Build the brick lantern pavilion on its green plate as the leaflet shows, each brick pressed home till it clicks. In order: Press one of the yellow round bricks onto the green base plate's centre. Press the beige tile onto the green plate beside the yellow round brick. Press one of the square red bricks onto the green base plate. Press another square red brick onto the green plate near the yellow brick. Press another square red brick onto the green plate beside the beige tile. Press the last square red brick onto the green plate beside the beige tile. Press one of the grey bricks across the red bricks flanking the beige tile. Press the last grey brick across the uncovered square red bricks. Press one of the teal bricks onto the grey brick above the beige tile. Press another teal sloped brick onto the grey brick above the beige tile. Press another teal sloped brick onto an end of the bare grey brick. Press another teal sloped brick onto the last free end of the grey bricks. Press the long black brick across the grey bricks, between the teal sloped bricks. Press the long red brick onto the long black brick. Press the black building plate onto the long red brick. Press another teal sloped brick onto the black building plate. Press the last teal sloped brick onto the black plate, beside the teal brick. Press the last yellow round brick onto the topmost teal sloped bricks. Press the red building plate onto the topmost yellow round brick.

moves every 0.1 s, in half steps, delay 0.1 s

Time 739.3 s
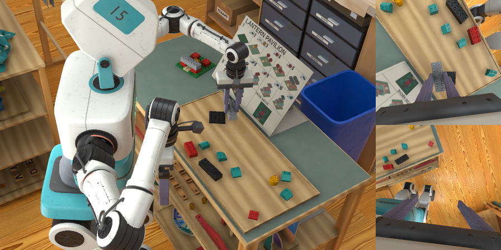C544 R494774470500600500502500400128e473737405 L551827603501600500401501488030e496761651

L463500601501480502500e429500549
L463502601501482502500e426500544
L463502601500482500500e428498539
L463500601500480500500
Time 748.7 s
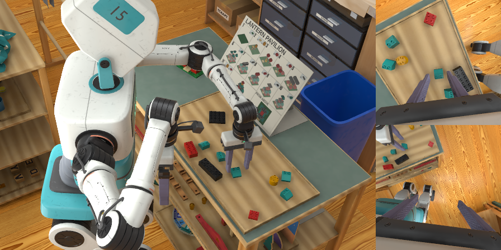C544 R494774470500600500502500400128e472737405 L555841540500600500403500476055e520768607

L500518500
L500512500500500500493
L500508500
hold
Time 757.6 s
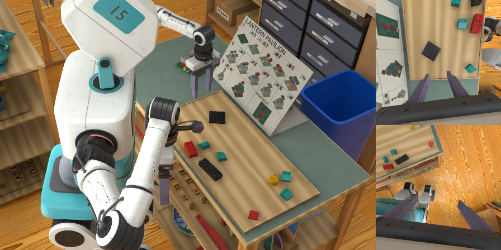C544 R494774470500600500502500400128e472736405 L525827622500600500420501439055e466763669

L506502398500508500500
L504504397500508500500e579504460
L504508397498506501500e580502450
L506512398498506501500
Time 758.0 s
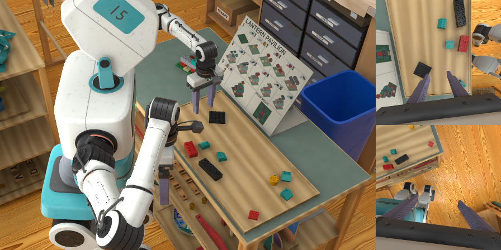C544 R494774470500600500502500400128e472736405 L526827599500600501417501444055e484765661

L506520400497508499500
L504532417497508499500
L503544441500506500500
L504542466
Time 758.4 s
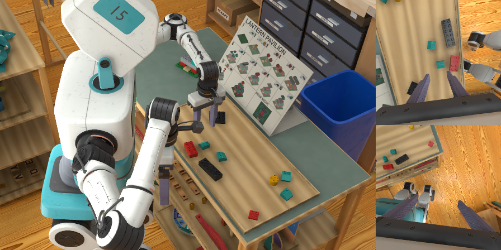C544 R494774470500600500502500400128e472736405 L527832578500600500414500449055e500768648

L500530488
L500518500497500499500
L500512500
L500506500
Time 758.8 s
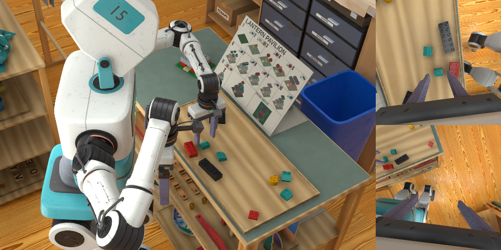C544 R494774470500600500502500400128e472736405 L527839574500600500413500450055e502772644

L500502500
hold
hold
L502506499500500500486
L501512497
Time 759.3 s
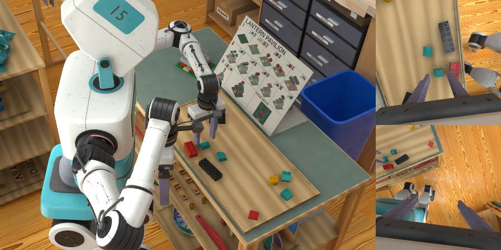C544 R494774470500600500502500400128e472737405 L527840574500600500413500450055e502772645

L501518497
L499520498
L500520500
L500518500500500500495
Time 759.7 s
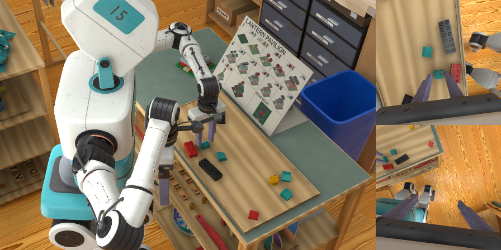C544 R494774470500600500502500400128e472737405 L527843573500600500413500450041e502774644

L500514500
L500508500
hold
hold
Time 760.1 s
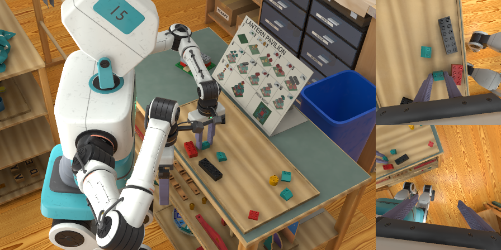C544 R494774470500600500502500400128e472737405 L527846573500600500413500450036e502775644

L500500500500500500464
hold
hold
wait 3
L500488500
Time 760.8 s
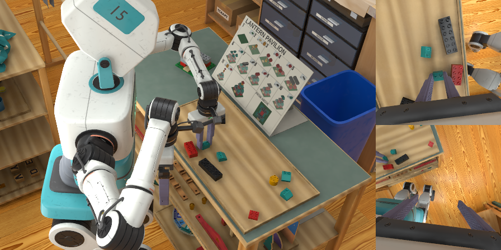C544 R494774470500600500502500400128e472737405 L527846573500600500413500450030e502775644

L500472500
L499444507500498500500e501466506
L496420518
L492420543500496500500
